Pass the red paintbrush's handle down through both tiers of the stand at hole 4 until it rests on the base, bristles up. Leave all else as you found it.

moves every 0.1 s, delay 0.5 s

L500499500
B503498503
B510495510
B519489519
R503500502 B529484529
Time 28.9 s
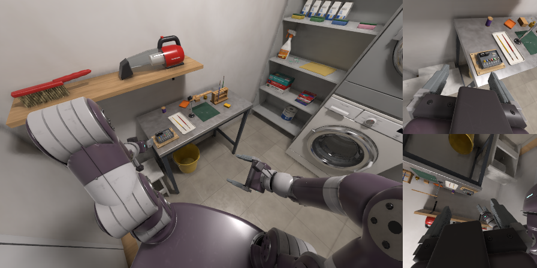C548 R533626321438554557459540418094e555537255 L422638362488563577598496518094e448540293

B538480538
B546476545
B552473551
B556471555
B559470558
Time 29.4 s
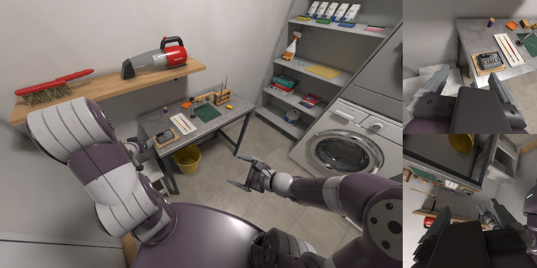C548 R533626322438554557459541418094e556537256 L423638363489563577598495518094e449540294

B560469559
B559470558
L500500500 B556471555
B552473551
B546476545
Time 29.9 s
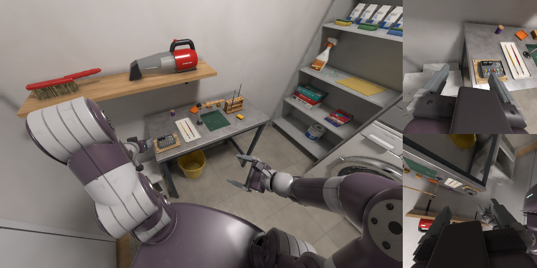C548 R533626321438554557459540418094e555537255 L422638362488563577598496518094e448540294

B538480538
B529485529
B520489520
B510494510
hold
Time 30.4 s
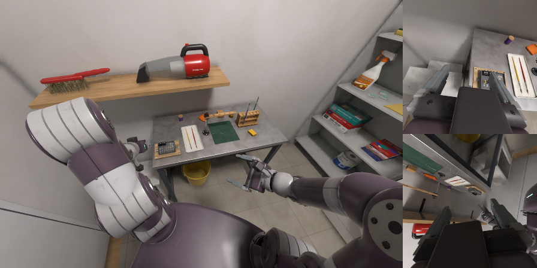C548 R533626321438554557459540418094e554537255 L422638362488563577598496518094e448540293

hold
hold
hold
hold
hold
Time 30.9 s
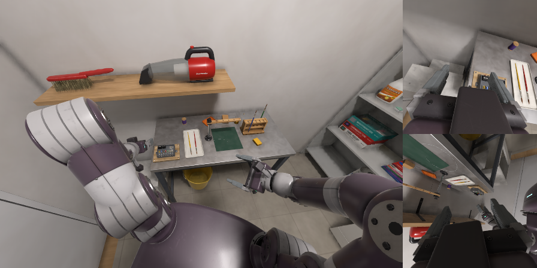C548 R533626321438554557459540418094e554537254 L422638362488563577598496518094e448540292

hold
R496502507498500499494
R491505517496499499480
R484509528493500498500
R478512538490503497484
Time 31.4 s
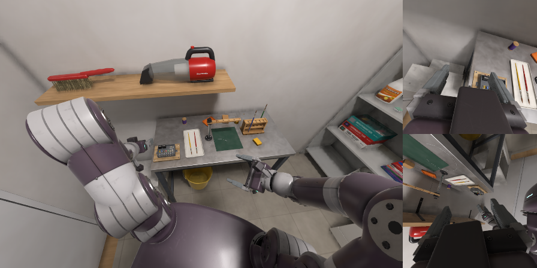C548 R533626321438554557459540418094e555537255 L422638362488563577598496518094e448540293

R474514543489506497500
R472514543490509498485
R472514543491513498500
R473515543491516498491
R473516542492519499500
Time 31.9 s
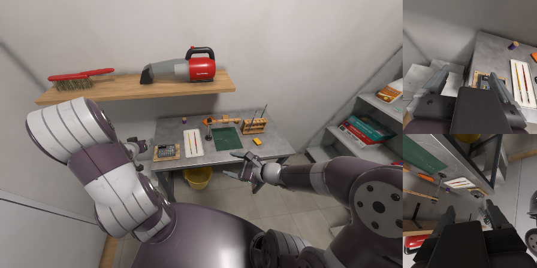C548 R526630333441562552460533415058e555537265 L422638362488563577598496518094e448540293

R473517543492522500500
R473518542493524501500
R474520542494527502500
R476521540494529503500
R478521537494529504500
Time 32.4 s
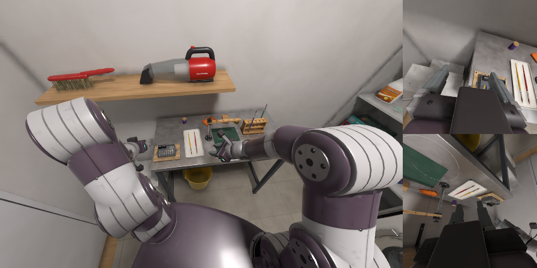C548 R511639356456573552441519422034e546543284 L422638362488563577598496518094e448540293

R481520533496529505500
R485519528497527505500
R491514520498520504500
R495509512500513503500
R498503506501507502500
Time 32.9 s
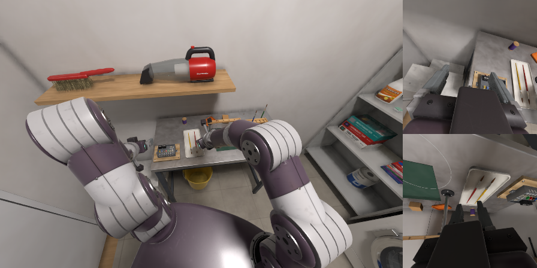C548 R497651378479580557410507457034e531559298 L422638362488563577598496518094e449540293

R500500501
hold
hold
hold
hold
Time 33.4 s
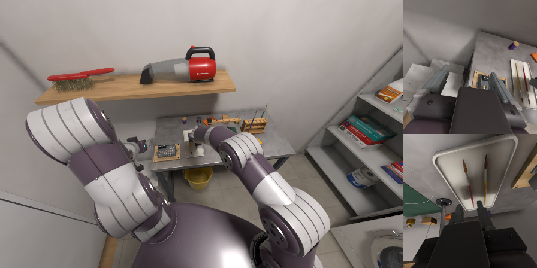C548 R492658387493581558401500488034e524573303 L423638362488563577598496518094e449540293

hold
R501498499
hold
hold
hold
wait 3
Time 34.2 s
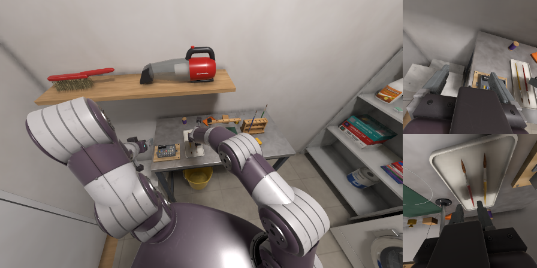C548 R492658387493581558401500488034e524573303 L423638362488563577598496518094e449540293

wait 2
R499504497500500500487
R498510496500500500482
R497515496
R497516497
R499513497500499500500
R500508498
hold
R501502499
hold
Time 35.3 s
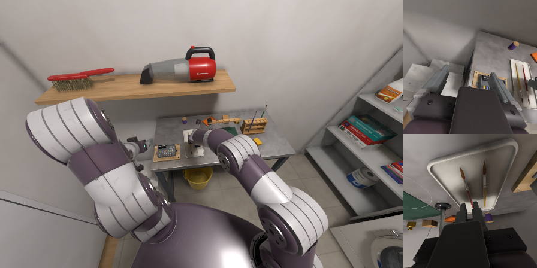C548 R491663386493581558401500488016e523577304 L423638362488563577598496518094e449540293

hold
R501503499500500499484
R501504499
R502504499499501500500
hold
hold
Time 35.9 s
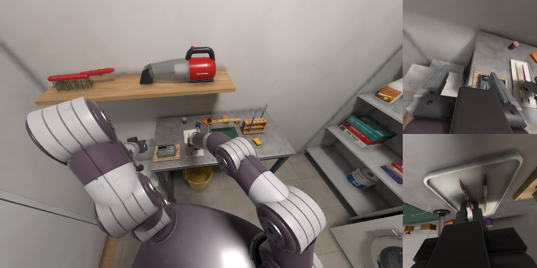C548 R491666386492581558401500487016e523578304 L423638362488563577598496518094e449540293

hold
hold
R502497495501497495500
R503488491502493489500
R505474486503488482500
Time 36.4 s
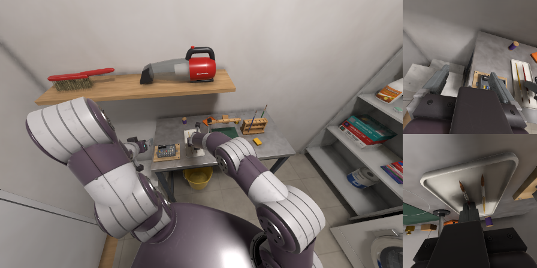C548 R491666386493581558401500488004e523578304 L423638362488563577598496518094e449540293

R508465481504484476500
R515463479504482473500
R521464478503481471500
R529467479501480470500
R535469481500480470500
R542471484499478471500
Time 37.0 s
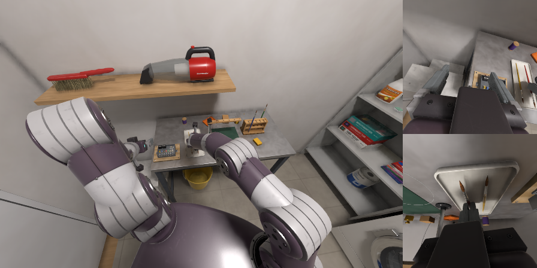C548 R492659382500579561405520475004e523572297 L423638362488563577598496518094e449540293

R547472486498477471500
R550475490497477472500
R552478494497477473500
R553480499496477475500
R554481502496477477500e525480489 Le500500499
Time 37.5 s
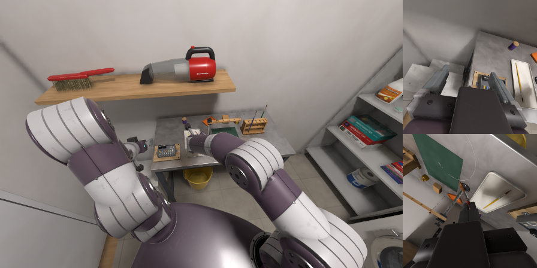C548 R506642371516572568443563447004e530557286 L423638362489563577598496518094e449540293

R554483505496477479500
R553484509497477480500
R552486513497478480500
R551486516498478481500
R550487519499478482500
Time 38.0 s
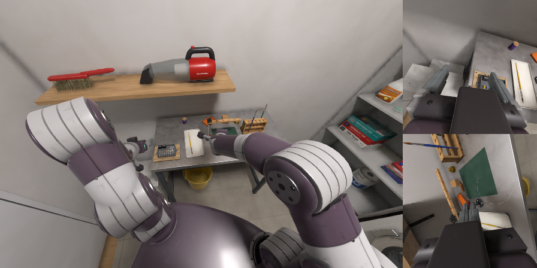C548 R532630369518566572505573432004e544547277 L422638362489563577598496518094e449540293

R549487522499478482500
R548488525500478481500
R547489528501478481500e520520517
R544489531502477480500
R541489533503475479500
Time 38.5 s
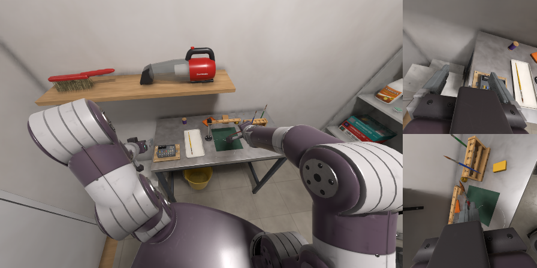C548 R560623375510565575557558442004e554546276 L422639362489563577598496518094e448541293

R535491533504474478500
R528493530504475479500
R519495522504480483500
R510497514504486488500
R504497506503493493500
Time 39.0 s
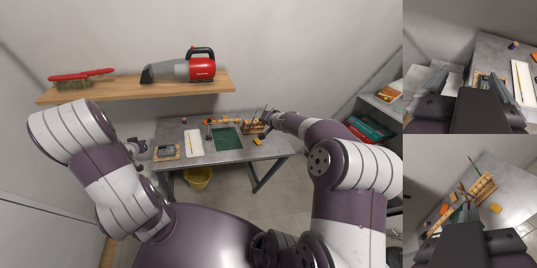C548 R584617390500563577592531475004e565555286 L422638362489563577598496518094e449541292

hold
hold
hold
hold
hold
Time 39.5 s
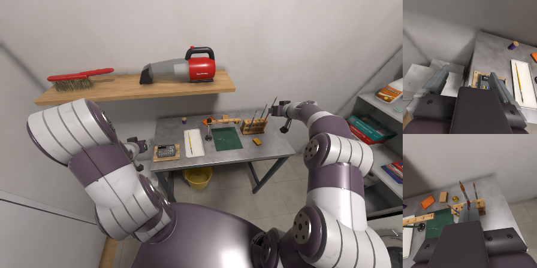C548 R595615402490561579599502511004e573564295 L422638362488563577598496518094e448541292

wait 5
R499499505
R497499511
R496499516
R496500519501500501500
R497501518
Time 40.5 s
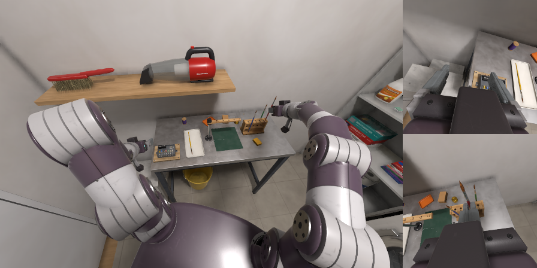C548 R595615403491560579599501511004e573564295 L422639362488563577598496518094e449541292

R498503514
R498505507
R499506502
R500505500
R501505499
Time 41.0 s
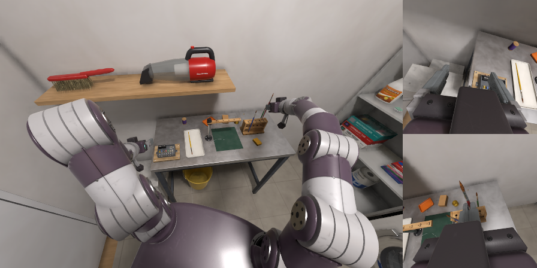C548 R593616411490560579599502511004e573567302 L422639362488563577598496518094e449541292

R500504499
R500503499
hold
hold
hold
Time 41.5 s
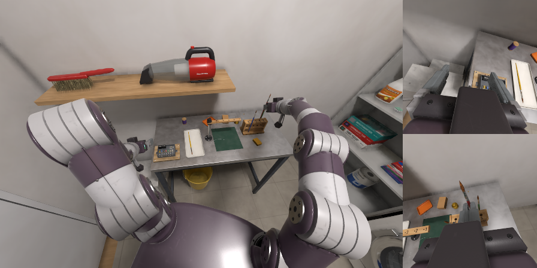C548 R593619414490560580599501511004e574570305 L422638362488563577598496518094e449541292

R500501499
R500504499
R500508499
R500511499
R501513499501501500500
R501514499
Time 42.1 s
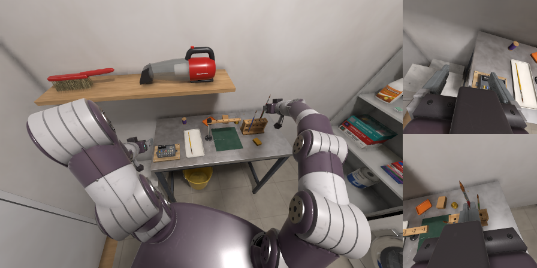C548 R593620414490560580599501511004e574571305 L422638362488563577598496518094e449541292

R500514499
R500514499
R500514498
R500514499
R500515499
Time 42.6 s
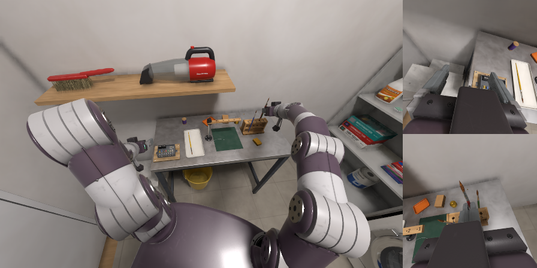C548 R593626414491559580599501511004e574574305 L422639362488563577598496518094e449541292

R500514499
R500513498
R501509499
R501506499
R500503499
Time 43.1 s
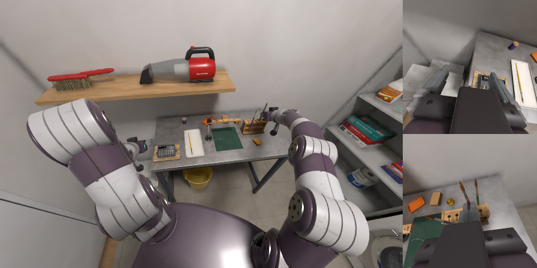C548 R593634414491559580599501511004e574579306 L422638362488563577598496518094e449541292

hold
hold
R500503499499500500510
hold
hold
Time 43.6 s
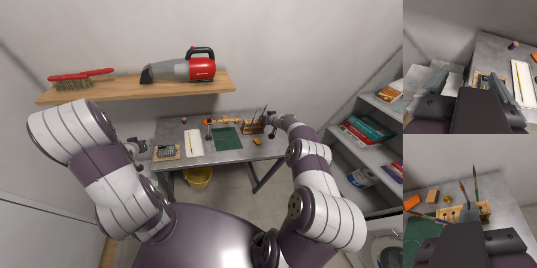C548 R593640414491559580599501511004e574582307 L422638362488563577598496518094e449541292

hold
hold
R500498496
R500498492
R501498486
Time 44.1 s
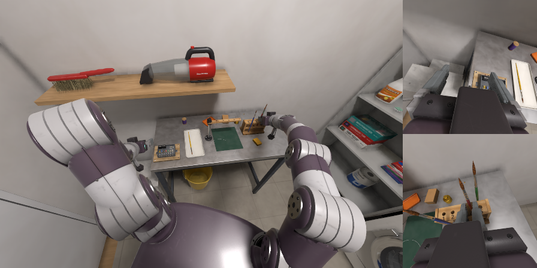C548 R593641414491559580599501510014e574582307 L422639362488563577598496518094e448541292

R502496481500500500507
R503492476
R503488473500500500524
R503484472
R503481473500500500511
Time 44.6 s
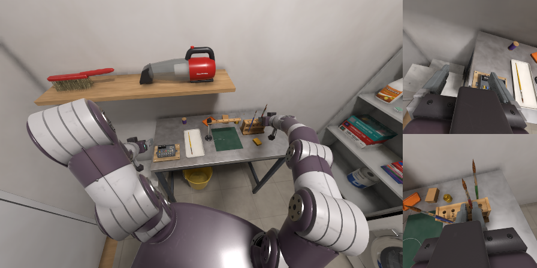C548 R593640411491559580599501510014e574581304 L422639362488563577598496518094e449541292

R502483479
R502487487
R501493494
hold
hold
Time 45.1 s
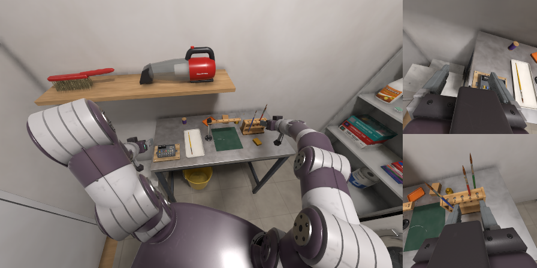C548 R595634397492559580600501510056e572574292 L422638362488563577598496518094e449541292

hold
hold
hold
hold
hold
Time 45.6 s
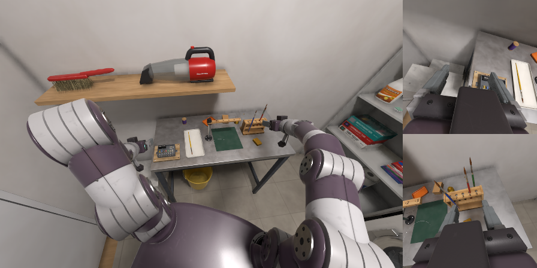C548 R595630394491559580599501510056e572571290 L422638362488563577598496518094e449541292

hold
hold
hold
hold
hold
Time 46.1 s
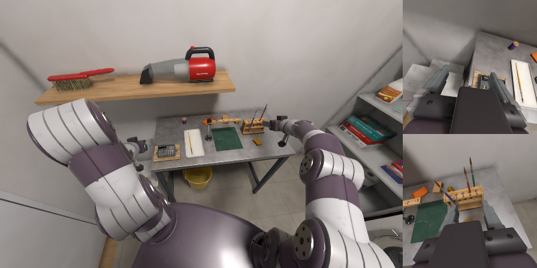C548 R595630394491559580599501510056e572571290 L422638362488563577598496518094e449541292

hold
